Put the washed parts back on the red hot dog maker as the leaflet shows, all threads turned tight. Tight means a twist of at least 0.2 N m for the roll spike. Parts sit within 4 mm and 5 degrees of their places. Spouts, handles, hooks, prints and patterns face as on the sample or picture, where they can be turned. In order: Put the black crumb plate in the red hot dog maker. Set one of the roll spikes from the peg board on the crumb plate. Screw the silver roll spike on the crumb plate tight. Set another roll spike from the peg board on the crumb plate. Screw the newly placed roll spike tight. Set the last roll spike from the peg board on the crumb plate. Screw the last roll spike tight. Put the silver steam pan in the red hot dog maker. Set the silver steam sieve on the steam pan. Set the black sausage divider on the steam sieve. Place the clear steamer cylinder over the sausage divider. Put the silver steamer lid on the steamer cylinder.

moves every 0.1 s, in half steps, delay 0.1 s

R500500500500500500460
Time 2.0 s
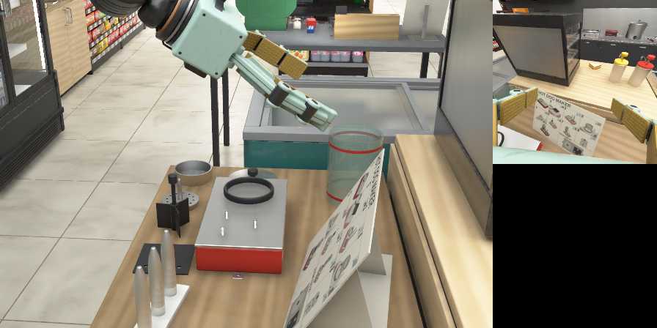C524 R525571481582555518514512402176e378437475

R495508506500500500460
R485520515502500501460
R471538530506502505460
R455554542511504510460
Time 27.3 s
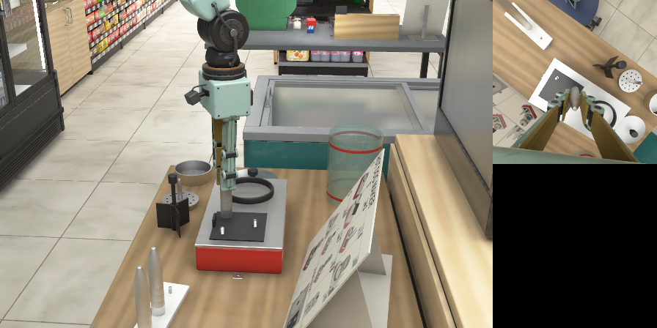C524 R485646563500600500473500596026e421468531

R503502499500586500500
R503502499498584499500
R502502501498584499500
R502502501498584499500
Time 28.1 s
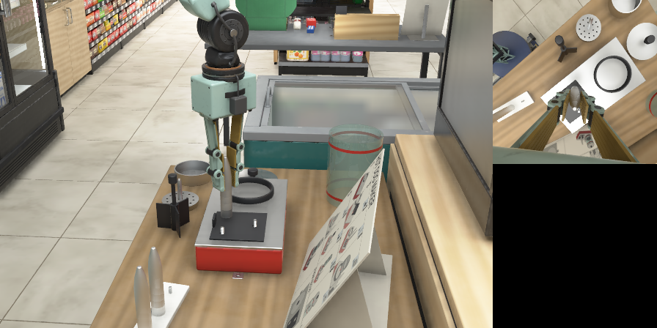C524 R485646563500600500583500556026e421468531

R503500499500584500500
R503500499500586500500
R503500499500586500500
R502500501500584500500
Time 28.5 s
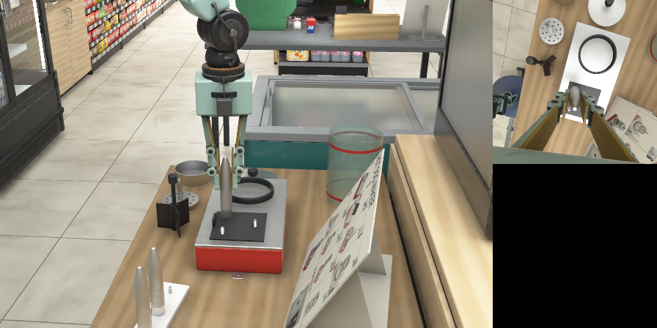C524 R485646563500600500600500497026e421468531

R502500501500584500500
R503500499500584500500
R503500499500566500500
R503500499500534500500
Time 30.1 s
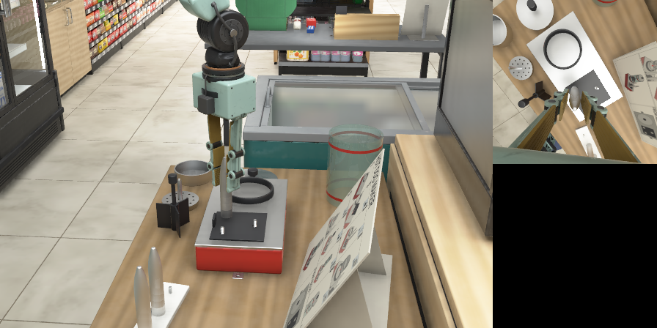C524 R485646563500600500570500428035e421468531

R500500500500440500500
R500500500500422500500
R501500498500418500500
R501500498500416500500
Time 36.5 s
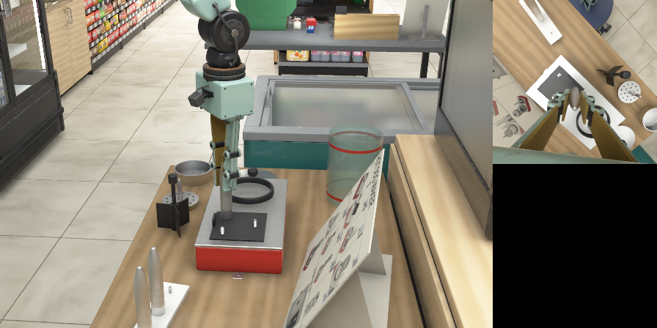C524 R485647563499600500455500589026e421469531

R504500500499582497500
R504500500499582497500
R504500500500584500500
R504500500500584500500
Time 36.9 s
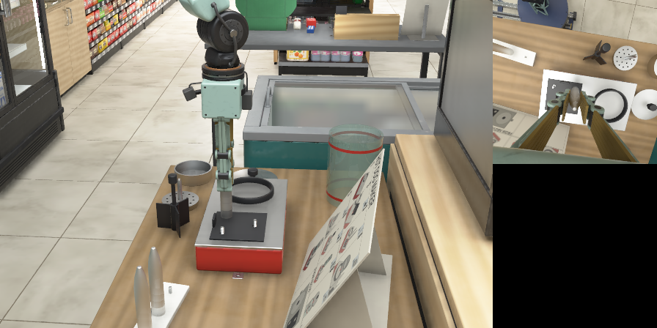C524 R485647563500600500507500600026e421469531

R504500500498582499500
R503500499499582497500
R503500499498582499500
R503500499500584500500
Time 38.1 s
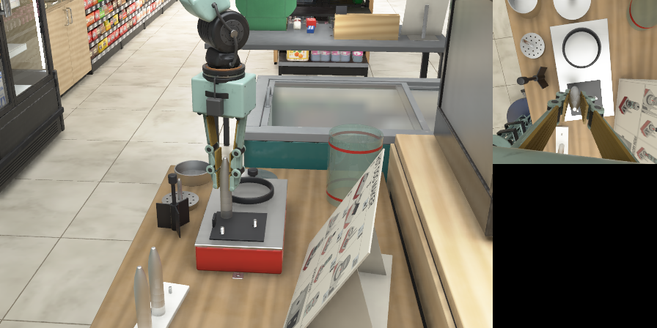C524 R485647564500600500594500465026e421469531

R501500498498548499500
hold
hold
hold
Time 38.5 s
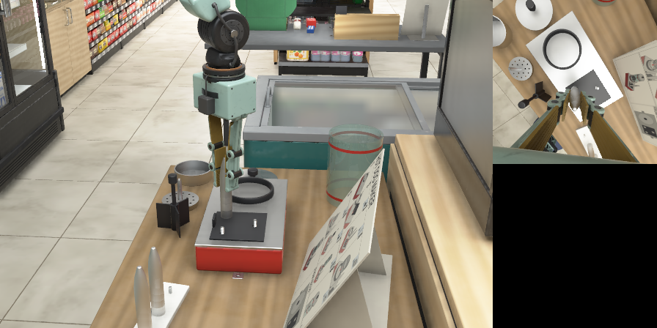C524 R486647563500600500569500427026e421469531

R501500498500500500510
R501500498500500500509
hold
hold
hold
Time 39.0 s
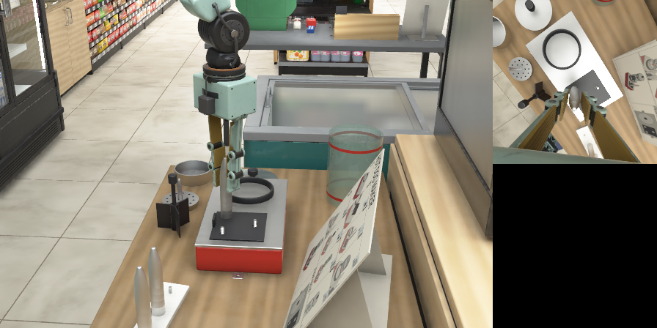C524 R486647563500600500568500427035e422469531

hold
R499500502500480500500
R499500502500448500500
R500500500500426500500
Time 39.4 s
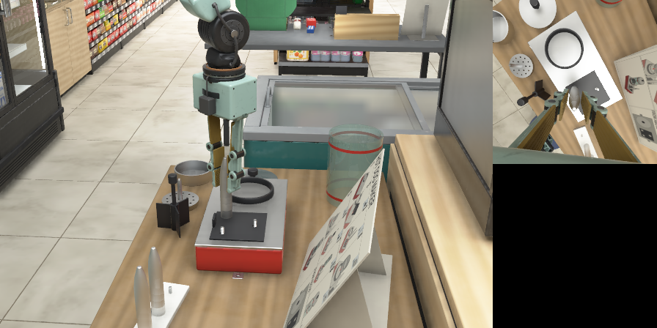C524 R486647563500600500572500431035e421469531

R501500498500418500500
R500500500500416500500
R500500500500416500500
R500500500500418500500
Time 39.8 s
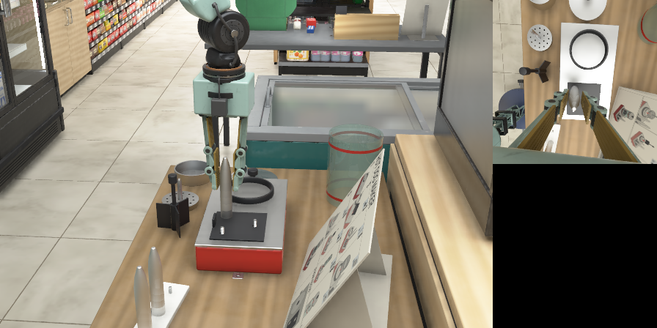C524 R486647563500600500600500490035e421469531

R500500500500418500500
R500500500500418500500
R500500500500416500500
R500500500500416500500
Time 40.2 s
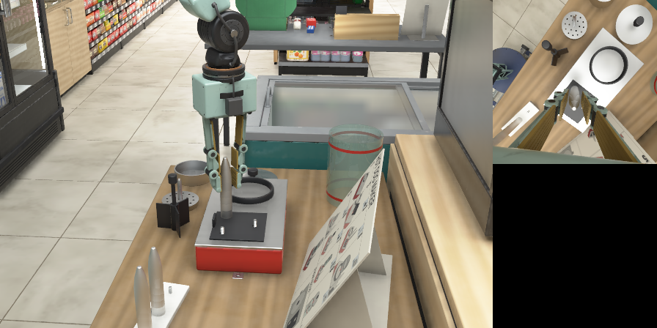C524 R486647563500600500587500550035e421469531

R500500500500418500500
R500500500500418500500
R500500500500418500500
R500500500500418500500
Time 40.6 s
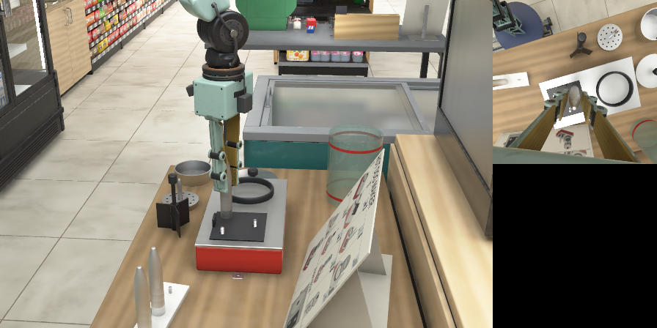C524 R486647563500600500549500587035e421469531

R500500500500418500500
R500500500500416500500
R500500500500416500500
R500500500499418502500
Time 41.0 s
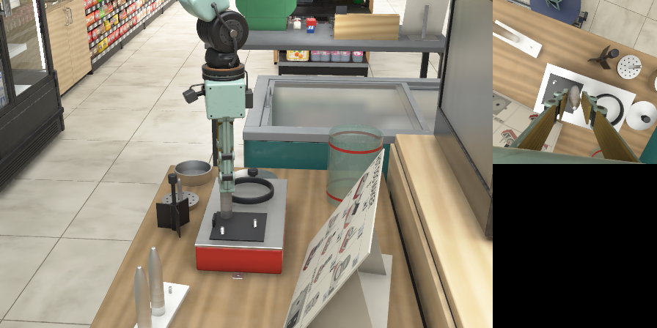C524 R486647563500600500481500598035e421469531

R500500500499418502500
R500500500500418500500
R500500500500418500500
R500500500500418500500
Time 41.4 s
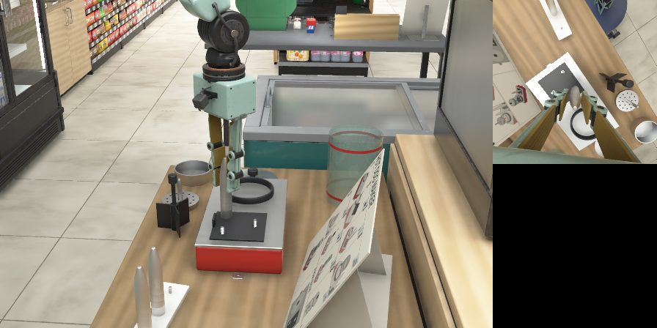C524 R486647563500600500428500569035e421469531

R500500500500416500500
R500500500500416500500
R500500500500418500500
R500500500500418500500
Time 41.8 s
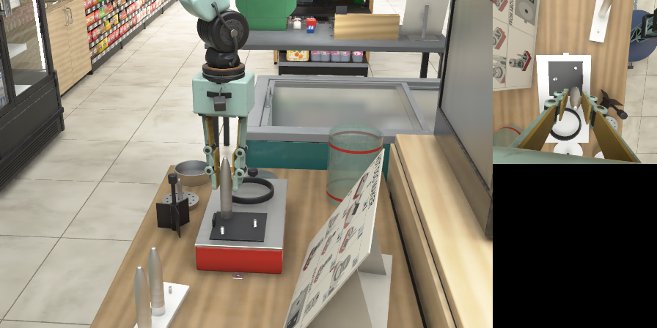C524 R486647563500600500401500514035e421469531

R498500499500418500500
R500500500500418500500
R500500500500418500500
R500500500502416501500
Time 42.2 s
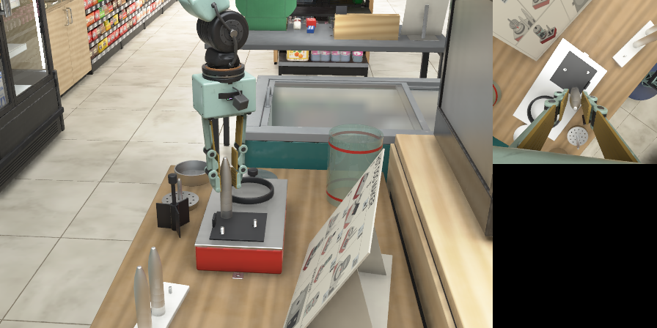C524 R486647563500600500411500455035e421469531

R500500500500416500500
R501500498500418500500
R500500500500418500500
R500500500500418500500
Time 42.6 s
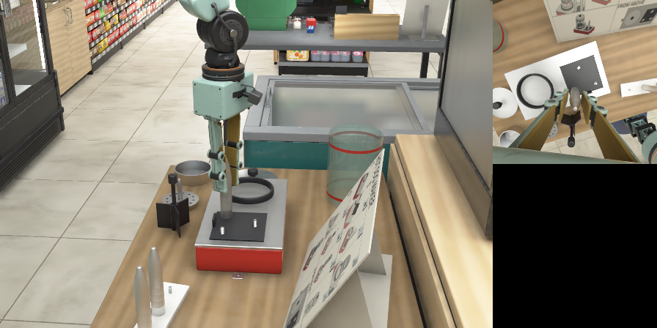C524 R486647563500600500454500411035e421469531

R499500502500418500500
R500500500500424500500
R501500498500454500500
hold
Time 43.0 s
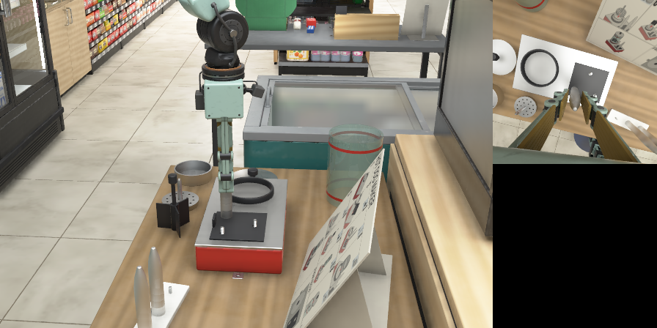C524 R486647563500600500509500400035e421469531

hold
R500500500500502500465
hold
hold
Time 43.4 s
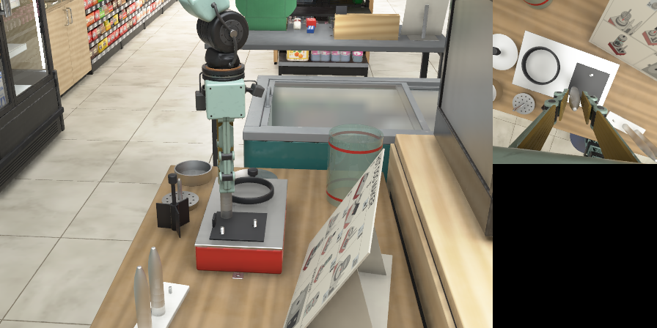C524 R486647563500600500511500401035e421469531

hold
R500500500
hold
R500500500500508500500
R500500500500538500500
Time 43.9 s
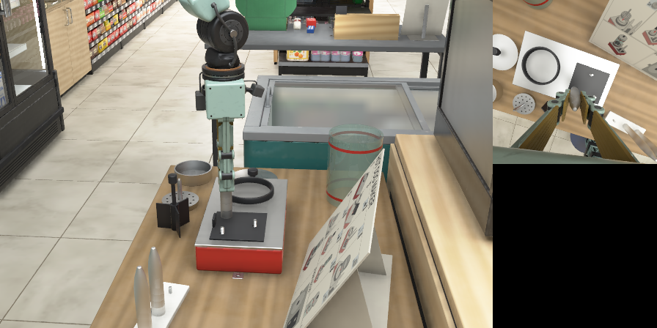C524 R486647563500600500511500401026e421469531

R500500500500566500500
R500500500500580500500
R500500500500582500500
R500500500500582500500
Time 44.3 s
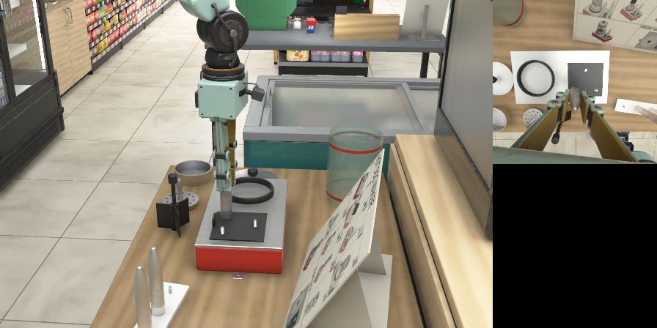C524 R486647563500600500470500405026e421469531

R500500500500584500500
R500500500500584500500
R502500501500584500500
R502500501500582500500
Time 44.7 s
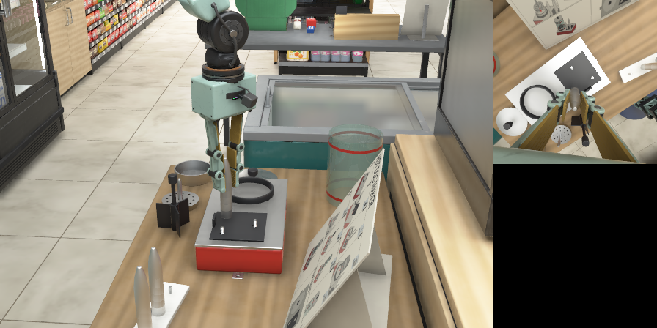C524 R485647563500600500420500440026e421469531

R502500501500582500500
R502500501500582500500
R502500501500582500500
R502500501500584500500
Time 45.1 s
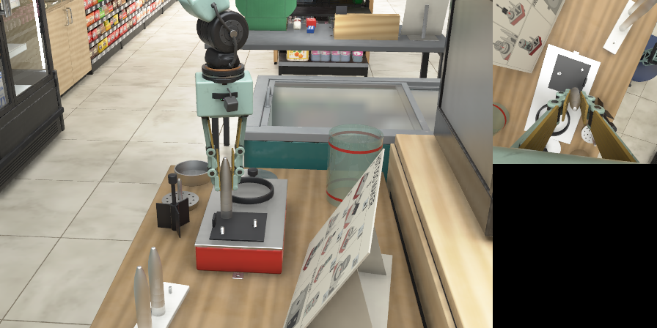C524 R485647563500600500400500497026e421469531

R502500501500584500500
R504500502500582500500
R504500502500582500500
R504500502500582500500
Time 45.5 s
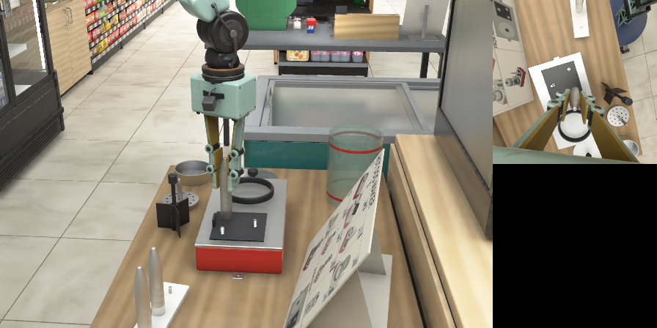C524 R485647563500600500417500556026e421469531

R504500502501584498500
R504500502501584498500
R504500502501582498500
R504500500501582498500
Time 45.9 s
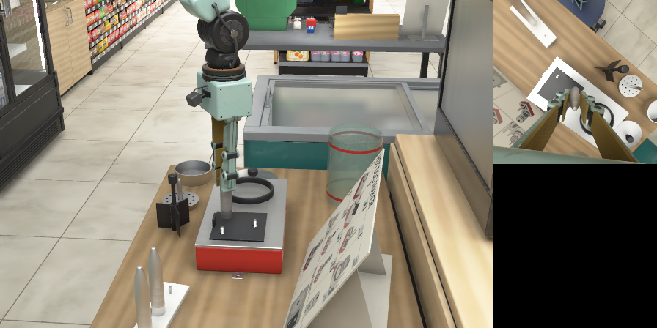C524 R485647563499600500465500594026e422469531

R504500500498582499500
R504500500498584499500
R504500500499584497500
R503500499499582497500
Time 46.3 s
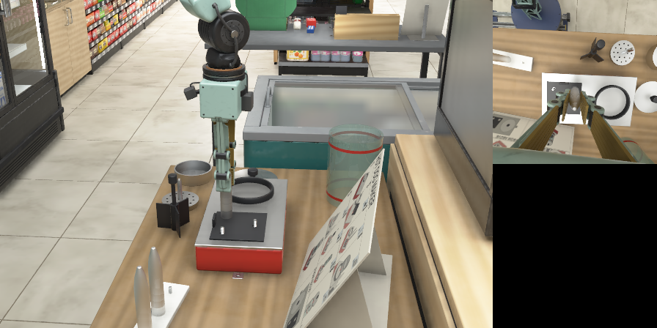C524 R485647563499600500526500597026e422469531

R503500499501582498500
R503500499500582500500
R503500499500584500500
R503500499498584499500
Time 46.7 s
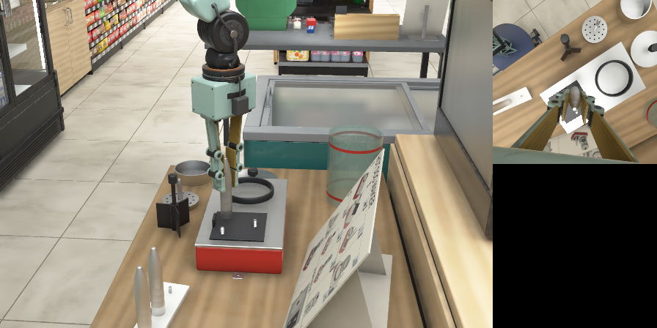C524 R485647563499600500577500564026e422469531

R503500499498582499500
R503500499500582500500
R503500499500582500500
R501500498500584500500
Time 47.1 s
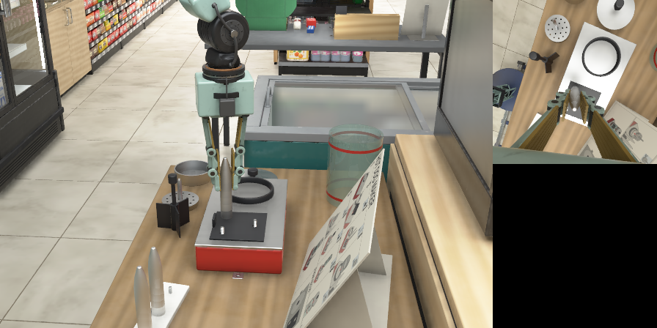C524 R485647564500600500599501515026e422469531

R501500498498582499500
R501500498498582499500
R501500498498582499500
R501500498498558499500
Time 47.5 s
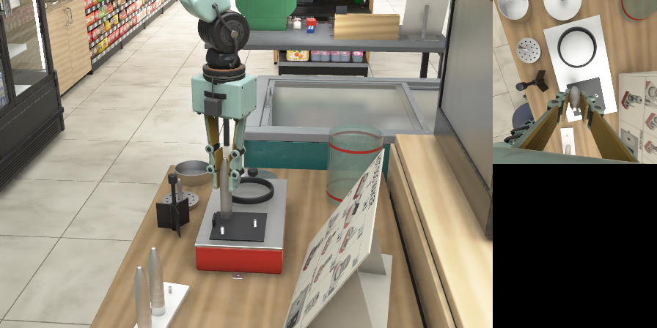C524 R485647564499600500586501448026e422469531

R501500498501524498500
hold
R501500498498500499500
hold
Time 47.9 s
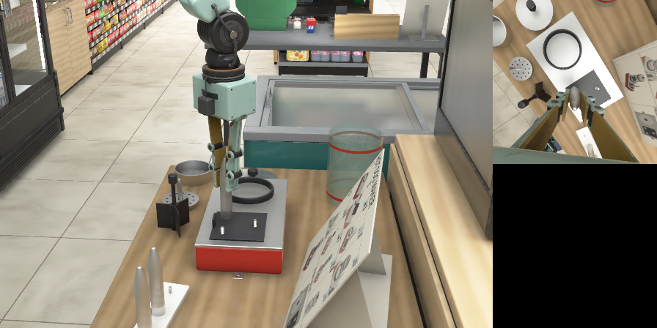C524 R486647563500600501569501428026e421469531

hold
R501500498501498498510
R501500498501498498509
hold
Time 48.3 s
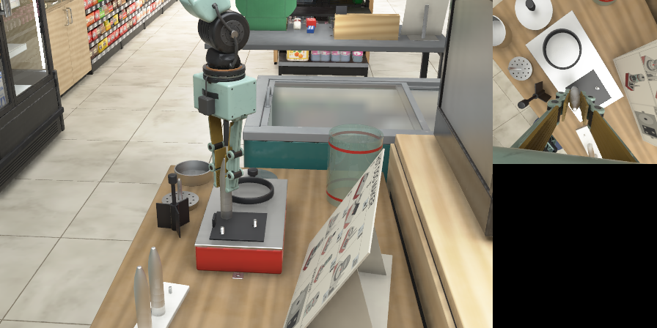C524 R486647563500600500569500428026e422469531

hold
R499500502
R499500502500476500500
R500500500500442500500
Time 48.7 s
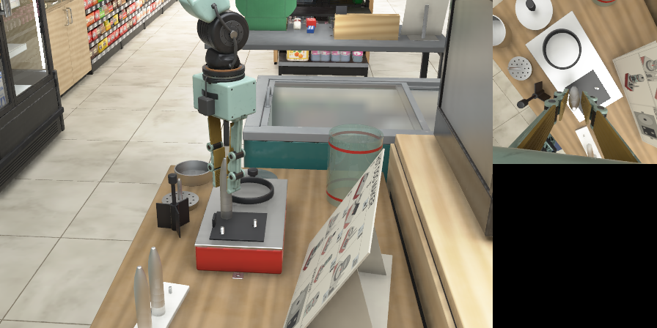C524 R486647563500600500569500428035e421469531

R500500500500422500500
R500500500500416500500
R500500500500418500500
R500500500500418500500
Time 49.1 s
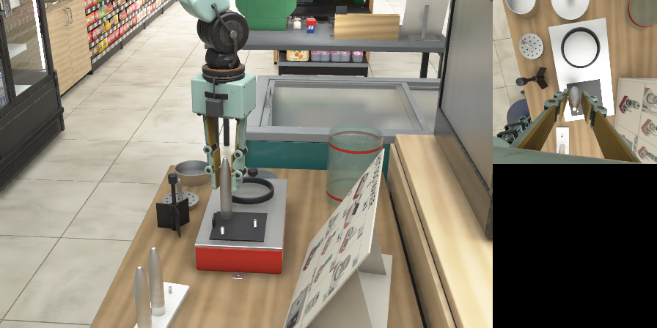C524 R486647563500600500596500471035e421469531

R500500500500416500500
R500500500500416500500
R500500500500418500500
R500500500500418500500
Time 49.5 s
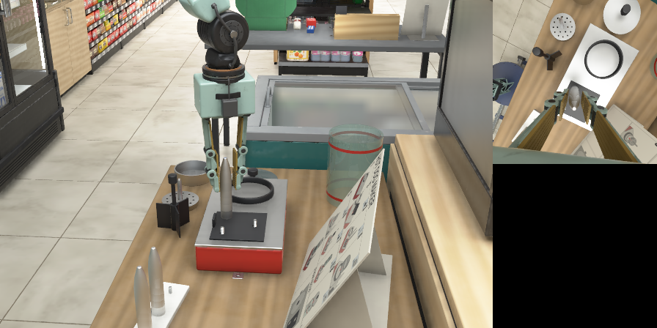C524 R486647563500600500597500525035e421469531

R500500500500418500500
R500500500500418500500
R500500500500418500500
R500500500500416500500
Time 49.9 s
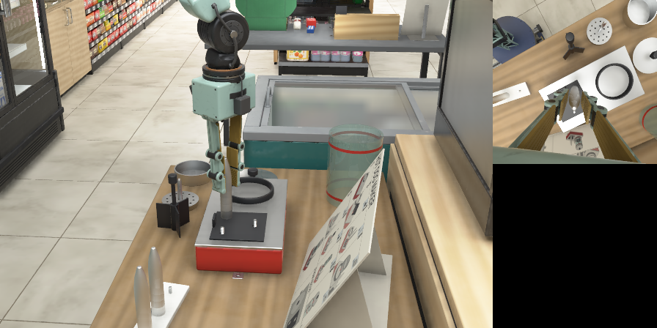C524 R486647563500600500559500581035e421469531

R500500500500416500500
R500500500500418500500
R500500500500418500500
R500500500500418500500
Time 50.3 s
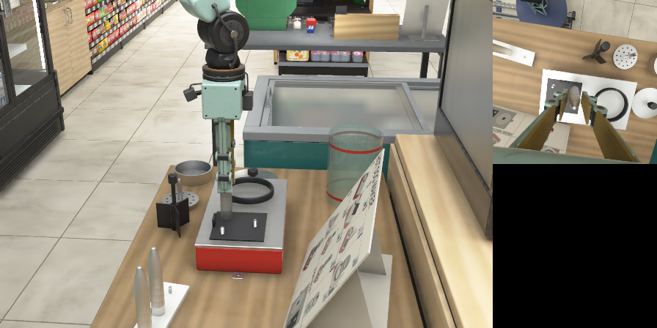C524 R486647563500600500501500600035e422469531

R500500500500418500500
R500500500500418500500
R500500500500416500500
R500500500500416500500
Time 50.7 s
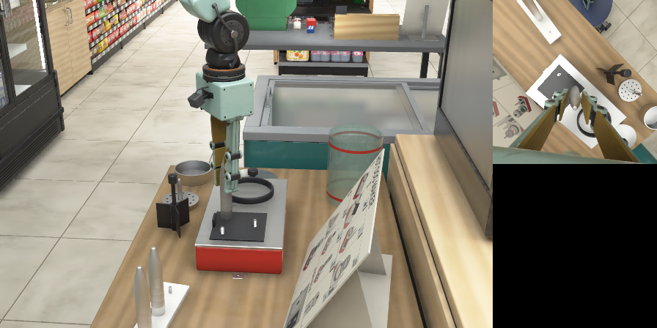C524 R486647563500600500450500586035e422469531

R500500500500418500500
R500500500500418500500
R500500500500418500500
R500500500500418500500
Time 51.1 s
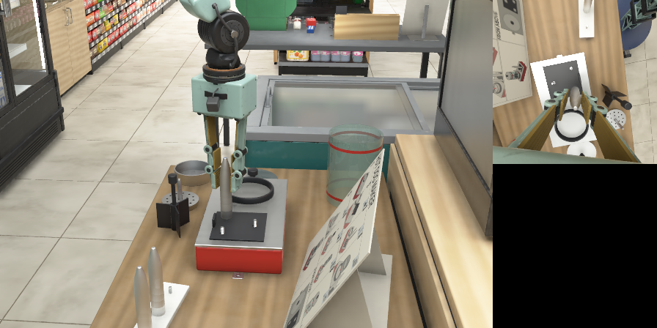C524 R486647563500600500406500534035e422469531

R500500500500418500500
R500500500500416500500
R500500500500416500500
R500500500500418500500
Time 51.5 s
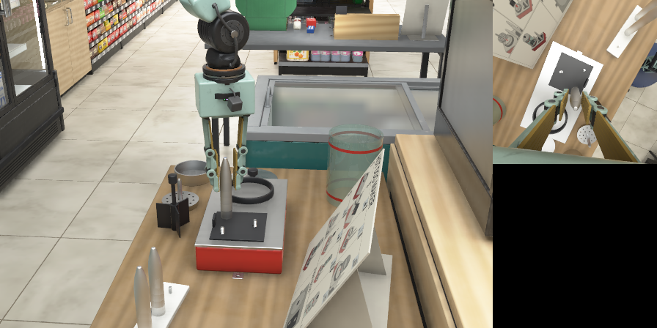C524 R486647563500600500404500473035e422469531

R500500500500418500500
R500500500500418500500
R500500500500418500500
R500500500500418500500
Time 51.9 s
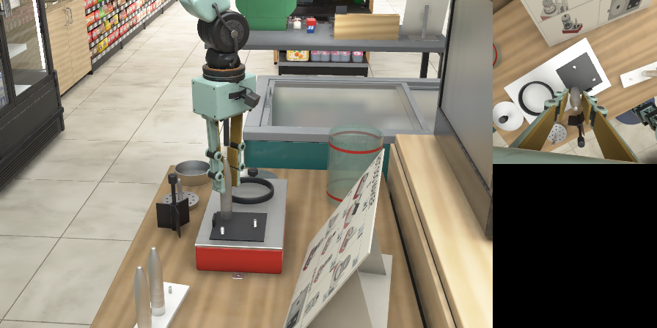C524 R486647563500600500431500427035e422469531

R500500500500418500500
R500500500500416500500
R501500498502430501500
R501500498502462501500
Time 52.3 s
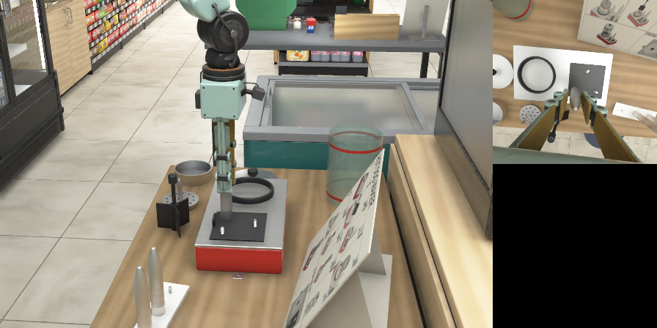C524 R486647564500600500494500400035e421469531

hold
hold
R500500500498500499465
hold
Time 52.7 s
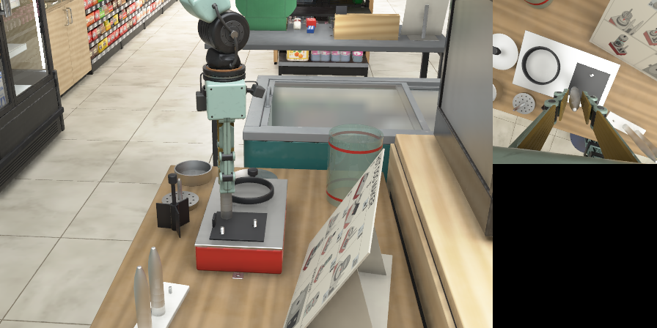C524 R486647563500600500511500401035e422469531

hold
hold
R498500499500514500500
R498500499500544500500
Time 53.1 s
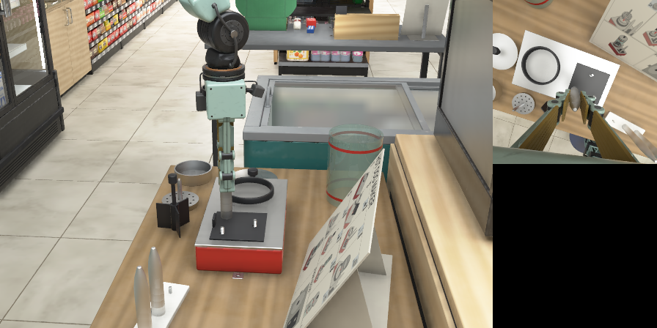C524 R486647563500600500511500401026e421469531

R498500499500570500500
R500500500500580500500
R500500500500582500500
R500500500500582500500
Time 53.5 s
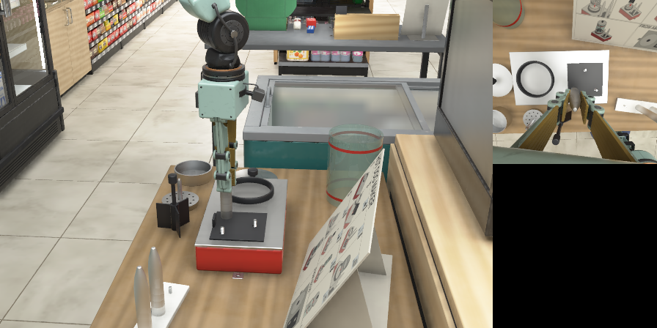C524 R486647563500600500468500405026e421469531

R499500502500580500500
R499500502500580500500
R499500502500582500500
R501500503500582500500
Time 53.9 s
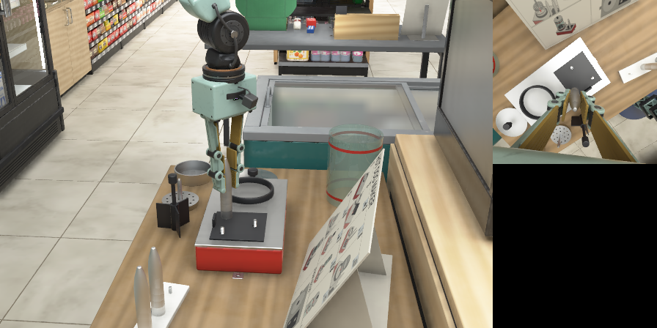C524 R486647563500600500420500440026e422469531

R501500503500580500500
R501500503500580500500
R501500503501582498500
R501500503501582498500
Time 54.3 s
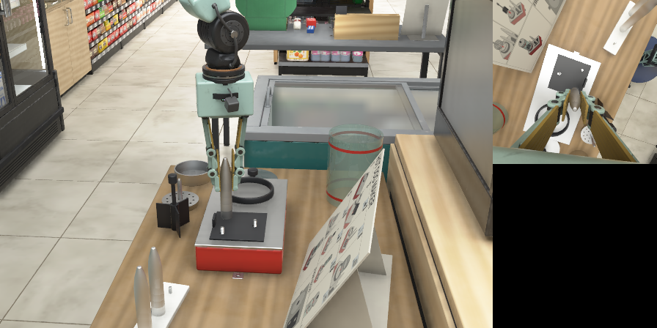C524 R485647563500600499400500496026e422469531

R503500504501580498500
R503498504501580498500
R504498502501580498500
R504498502501580498500
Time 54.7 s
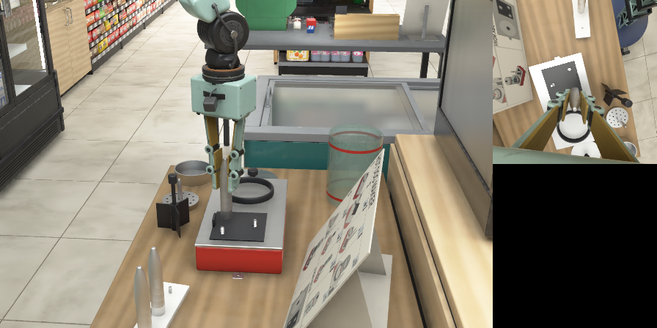C524 R485647563499600500416500554026e422469531

R504498502501576498500
R502498501500568500500
R502500501500552500500
R502500501500538500500
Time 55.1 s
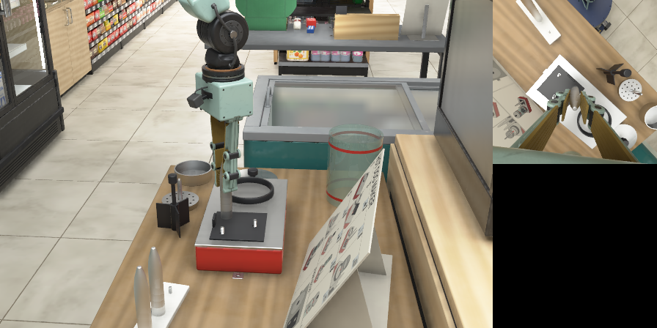C524 R485647563500600500455500589027e422469531

R500500500500526500500
R498500499500518500500
R498500499500514500500
R500500500500514500500
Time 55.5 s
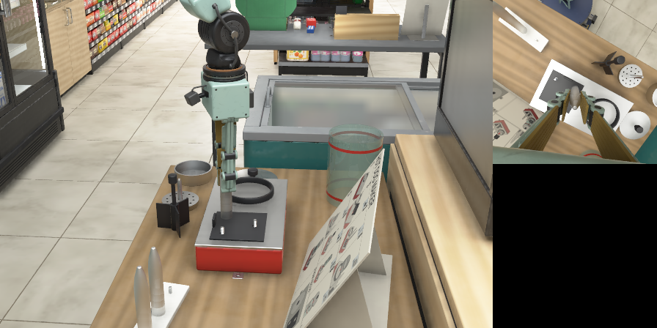C524 R486647563500600500474500596026e422469531

hold
R500500500
hold
hold
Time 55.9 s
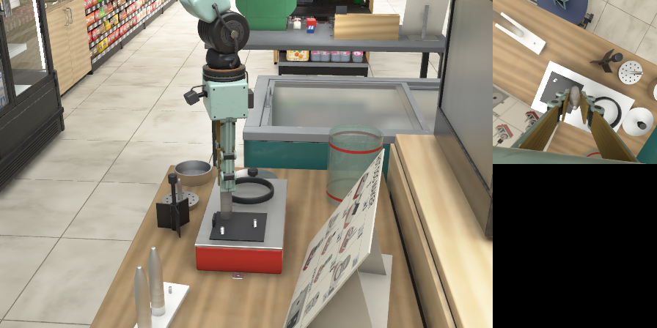C524 R486647563500600500480500598026e422469531

R500500500500508500500
R500500500500514500500
R500500500500516500500
R500500500500516500500
